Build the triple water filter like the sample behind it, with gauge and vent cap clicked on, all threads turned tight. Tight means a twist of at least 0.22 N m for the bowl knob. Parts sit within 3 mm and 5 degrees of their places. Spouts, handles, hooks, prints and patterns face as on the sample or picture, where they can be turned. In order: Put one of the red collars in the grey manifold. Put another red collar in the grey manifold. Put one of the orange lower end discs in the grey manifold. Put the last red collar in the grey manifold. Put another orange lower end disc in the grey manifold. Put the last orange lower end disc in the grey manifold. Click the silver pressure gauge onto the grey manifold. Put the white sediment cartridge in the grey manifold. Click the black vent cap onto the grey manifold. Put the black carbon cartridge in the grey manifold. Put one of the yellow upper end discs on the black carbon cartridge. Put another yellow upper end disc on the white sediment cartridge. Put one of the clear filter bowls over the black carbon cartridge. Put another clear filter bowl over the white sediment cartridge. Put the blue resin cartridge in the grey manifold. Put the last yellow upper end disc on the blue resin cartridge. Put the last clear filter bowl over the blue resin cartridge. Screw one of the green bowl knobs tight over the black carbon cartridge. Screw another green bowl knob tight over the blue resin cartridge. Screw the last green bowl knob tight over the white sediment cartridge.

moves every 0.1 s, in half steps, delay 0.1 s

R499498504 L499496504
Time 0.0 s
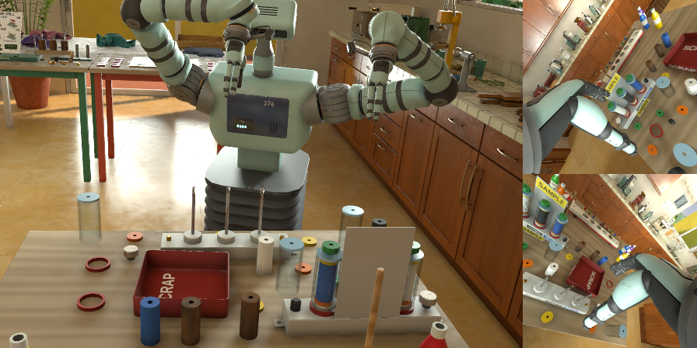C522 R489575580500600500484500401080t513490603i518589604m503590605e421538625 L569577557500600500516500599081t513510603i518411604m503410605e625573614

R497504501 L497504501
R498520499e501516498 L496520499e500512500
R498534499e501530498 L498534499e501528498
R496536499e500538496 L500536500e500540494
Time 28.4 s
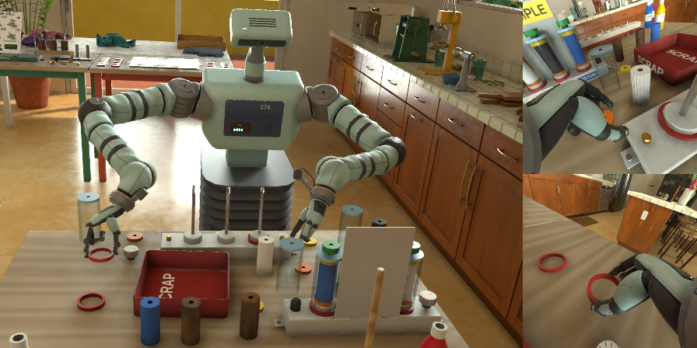C522 R422662533519587454407500463033t513510605i513575607m505537555e391607620 L534664553451587490479500598035t513493605i512428606m505463562e604628635

R575426498500472500500 L519514473500464500500
R578432508498472499500 L519514473500464500500
R581436513498474499500t502522496m500501499 L515516478498468499500
R581436518500474500500 L507518488498478499500
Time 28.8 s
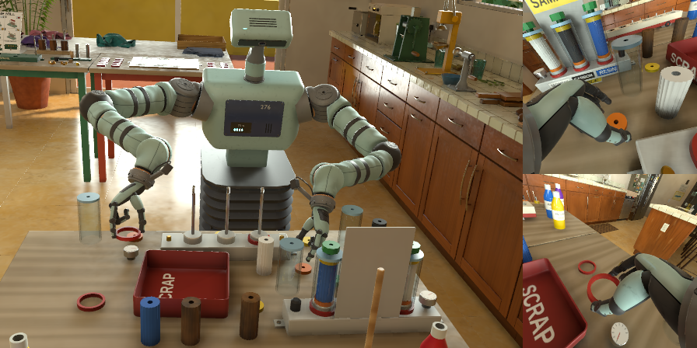C522 R438649535527586457416500446033t513510605i513575607m506537553e393602619 L538668547454586479458500591038t513495605i512427606m505463563e600632633

R583440523500474500500 L504520495500488500500
R584444527500472500500 L502512501500494500500
R585446530500472500500
R585448534501474498500e525478484
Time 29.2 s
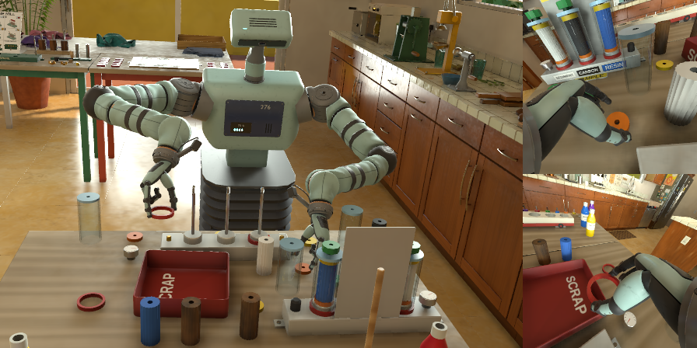C522 R456637540535587464429499430033t513510605i513575607m506538553e397597616 L538671546456586476452500588038t513495605i512427606m505463563e598634633

R585452536501474498500 L501496503
R584454538500472500500
R585458542500472500500
R584466551500474500500
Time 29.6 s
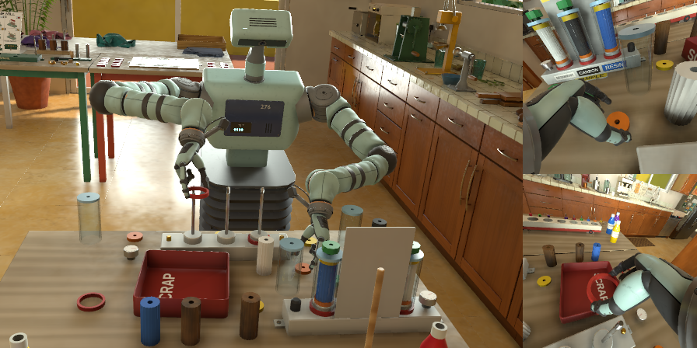C522 R476627549541587472445500417033t513510605i513575607m506538553e403593613 L538671546456586476452500588038t513495605i512427606m505463563e598634633

R576478554500474500500
R554508550501478498500
R530538541501486498500
R511560523501492498500
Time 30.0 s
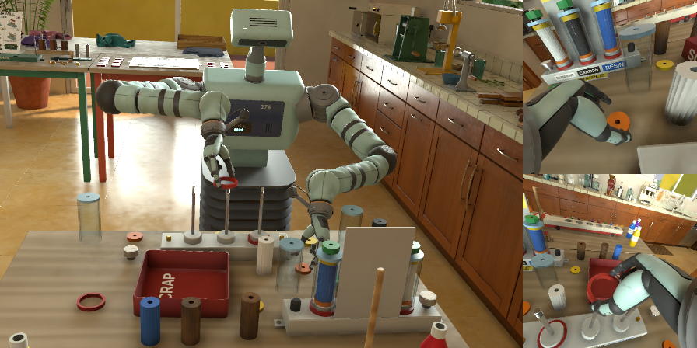C522 R488629560545587479458500409033t513510605i513575607m506538553e406594611 L539671546456586476452500588038t513495605i512427606m505463563e598634633

R501572509
R499576504500500500500
R499578502e504542495
R501576503
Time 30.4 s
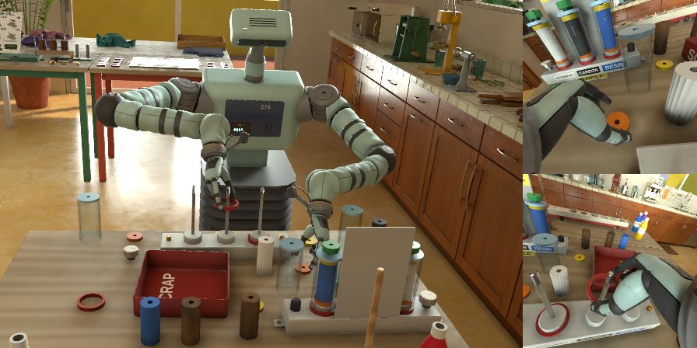C522 R488647561546586479459500409033t513510605i513575607m506538553e406603610 L538671546456586476452500588038t513495605i512427606m505463563e598634633

R499572502
R499558502
R499540502
R499520502
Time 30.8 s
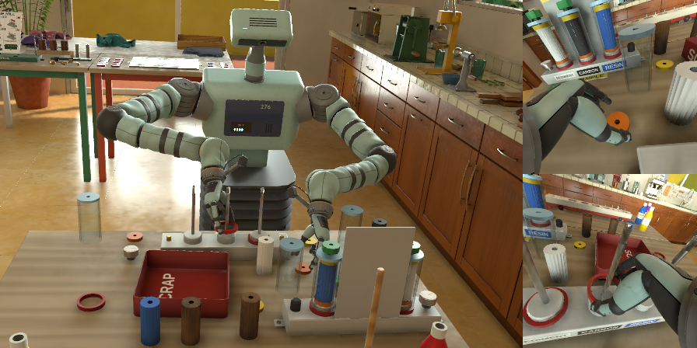C522 R488660561546586480459500409033t513510605i513575607m506538553e406612610 L538671546456586476452500588038t513495605i512427606m505463563e598634633

hold
hold
R501496503
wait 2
R499494504
R500492504
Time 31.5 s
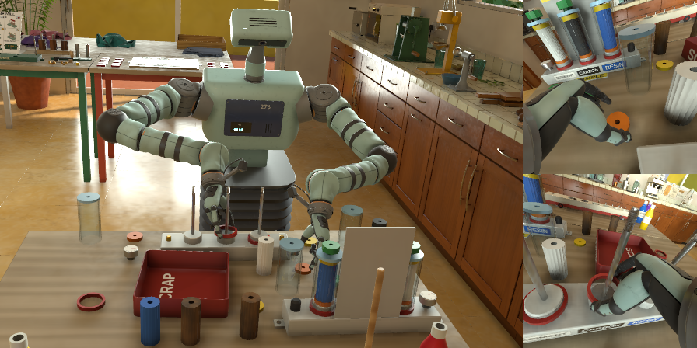C522 R488661561546586479459500409033t513510605i513575607m506538553e406612610 L539671546456586476452500588038t513495605i512427606m505463563e598634633

hold
hold
hold
R500498504
R502500507
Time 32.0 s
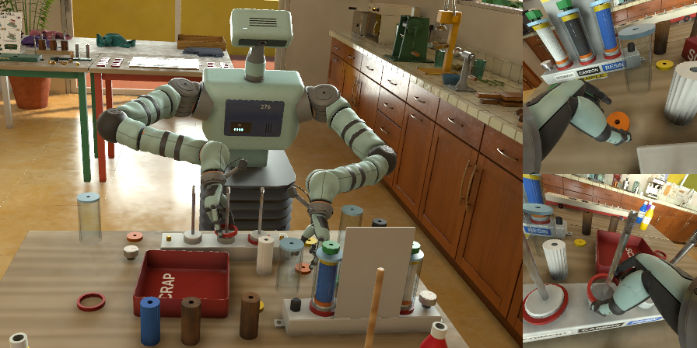C522 R488661561546586479459500409033t513510605i513575607m506538553e406612610 L539671546456586476452500588038t513495605i512427606m505463563e598634633

R503502510
R502504507
R501506503
R499506502
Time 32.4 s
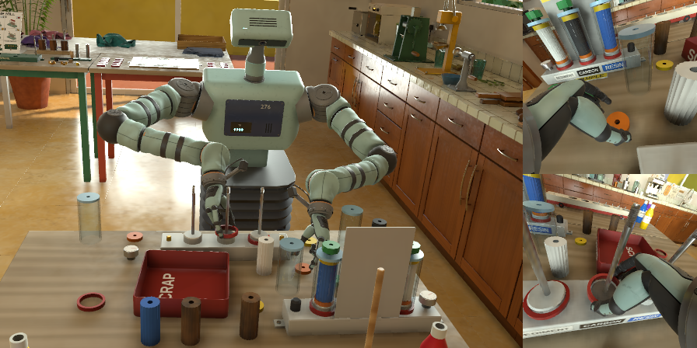C522 R489662562546586479459500409033t513510605i513575607m506538553e407613610 L539671546456586476452500588038t513495605i512427606m505463563e598634633

R499506502
R499506502
R499504502
hold
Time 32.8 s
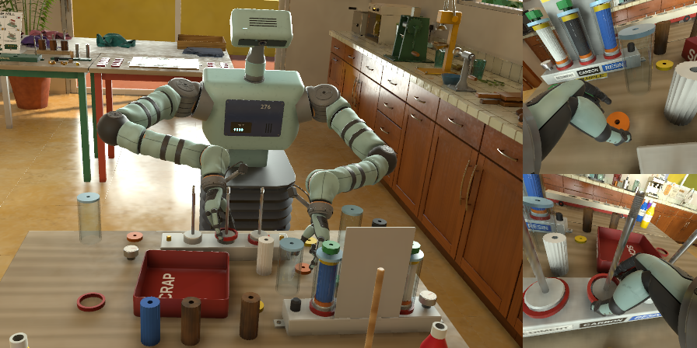C522 R489664562546586479459500409033t513510605i513575607m506538553e407614610 L538671546456586476452500588038t513495605i512427606m505463563e598634633

R501498503
hold
hold
R501506503 L500508500
R501514503t502517497i501482499 L500520500t500499500i500501500
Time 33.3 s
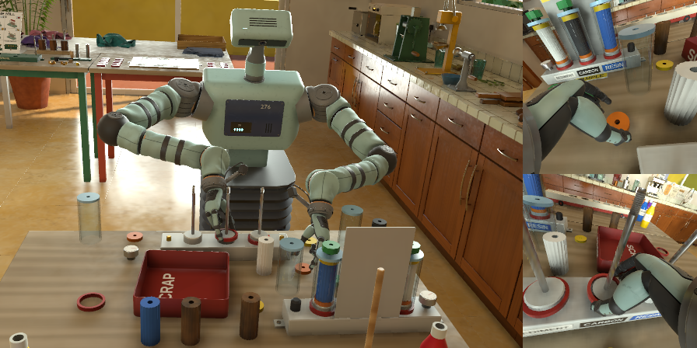C522 R489665562546586479459500409033t513510605i513575607m506538553e407615610 L538672546456586476452500588038t513495605i512427606m505463563e598634633

R499510502t501506499i500494500 L500524500t500496500i500503500
Rt500499500i500501500 L499520502
Ri500501500 L501510503i500503500
Rt499498500i500501500 Lt500497500i500504500
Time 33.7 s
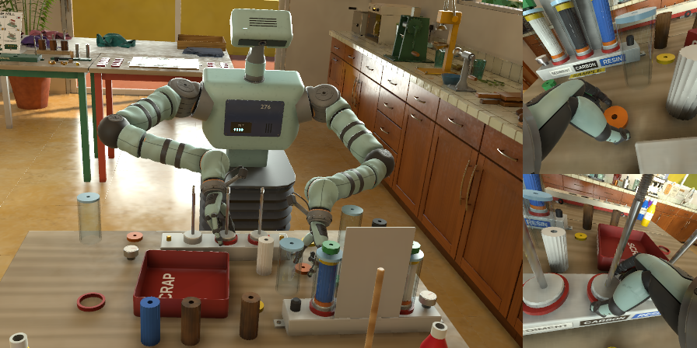C522 R489667562546586479459500409036t513508605i513577606m506538553e407616610 L538677546456586476452500588034t513493605i513429606m505463563e597636633

Rt500498500i500502500
Rt500493500i500506499m500500501 Lt499497500i500504500
Rt500488500i500508499m500499505 Lt499496500i500504500
R501492503t500490500m500498506 Li500504500
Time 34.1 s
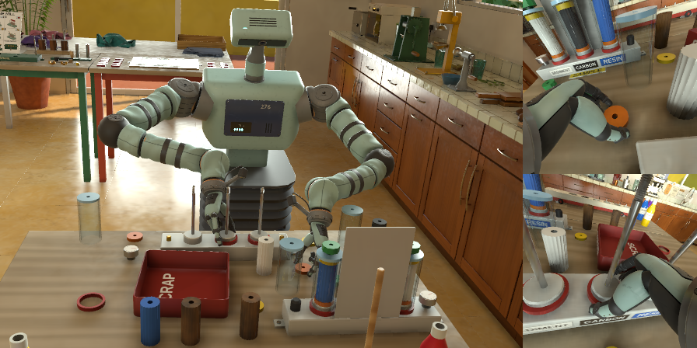C522 R489667562546586479459500409045t513502605i513582606m506537554e407616610 L539677546456586476452500588030t513491605i513432606m505463563e597636633

R501470503i500502500m500499506e501478496 Li500505500
R499444502m500500505 Lt499496500i500505500
R499426502i500497501 Li500505500
R499414502i500497500 L499494504t500496500i500506500
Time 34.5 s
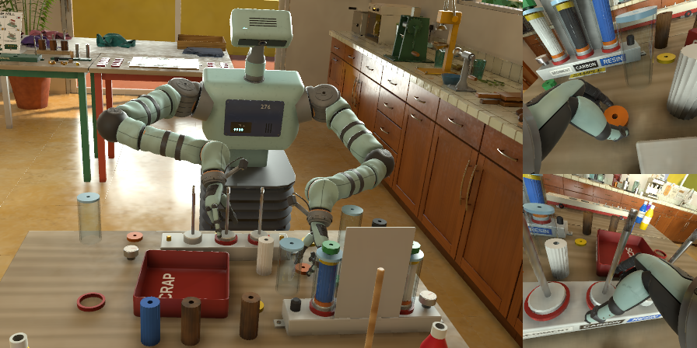C522 R488657562546586479459500409051t513496605i513584605m506536561e406609610 L539677546456586476452500588026t513488605i513436606m505463563e597636633

R501408503 L497472503t500495500i500507500
R501408503 L496444505t500496499i500505499e504470489
R501410503 L487420512t500487497i501514496m500500498
R496412499 L474404518t501478495i503522493m500500497
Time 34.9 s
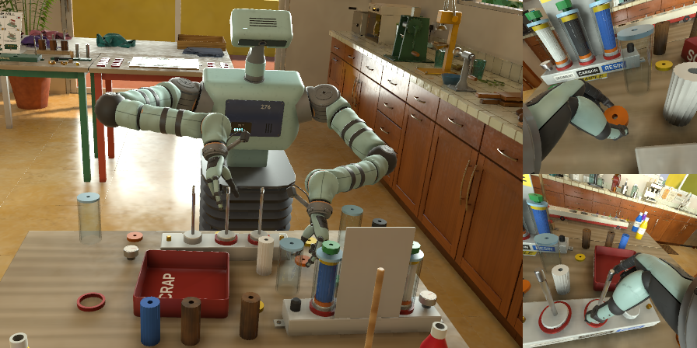C522 R489637562546586479459500409050t513496605i513582605m506537562e406598611 L537666547456586476452500588023t513487605i513439606m505463562e598631632

R481426487500504500500 L466400523t502474493i504524492
R464448471499510497500 L460404528t502473493i503524492m500500497
R445484454497514497500 L455406530t502474493m500500497e481452476
R427512438497518497500 L449410532i502524492e478448474
